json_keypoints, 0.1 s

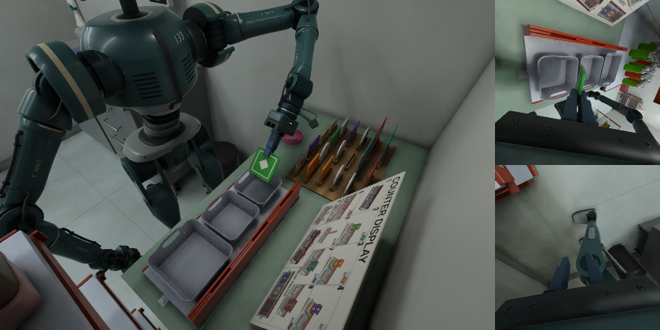R 114 -315 565, -7 41 -91, -100 2 8, 30. L 382 122 1011, 2 -65 -76, -4 -76 65, 5. Base. Camera 715 -307 1509, -50 50 -71, 73 68 -3
{"right": {"points": [121.7, -363.6, 674.8, 138.5, -315.5, 563.3, 89.0, -314.4, 567.4]}, "left": {"points": [378.8, 200.0, 1101.4, 381.1, 112.3, 1018.6, 382.1, 131.1, 1002.5]}, "base": [0.0, 0.0, 0.000]}

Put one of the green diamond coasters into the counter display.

{"right": {"points": [121.8, -363.5, 674.7, 138.5, -315.4, 563.2, 89.0, -314.3, 567.4]}, "left": {"points": [366.4, 186.9, 1063.2, 373.4, 95.6, 985.0, 372.4, 109.8, 970.9]}}
